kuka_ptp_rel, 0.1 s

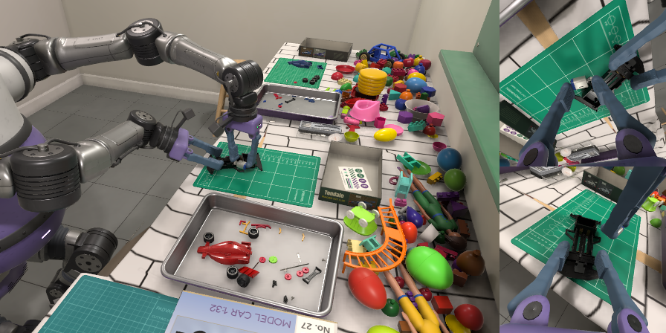R joints 88 -9 -105 80 -155 71 97, 573 165 27, 86 21 -47, 23 -97 0, 44. L joints 101 11 -107 47 -73 86 -78, 648 134 56, 1 0 -100, -92 38 -1, 31. Torso joints 26. Camera 757 -616 573, -10 81 -58, 99 13 2

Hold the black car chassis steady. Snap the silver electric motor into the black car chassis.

R: GRIP(26.1)
L: PTP_REL {A1 -0.27, A2 0.60, A3 0.64, A4 -0.39, A5 -0.55, A6 0.29, A7 -8.79}
L: GRIP(30.1)
